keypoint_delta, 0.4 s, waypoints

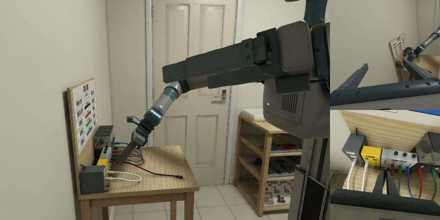R -210 468 937, -60 80 -7, -12 0 99, 11. L 52 31 367, -78 23 58, 62 16 77, 128. Base. Camera 1380, 0 23 97, 100 0 0

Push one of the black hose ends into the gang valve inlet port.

R488506495499500509501500487 L500500500500500501500500501 B500500500
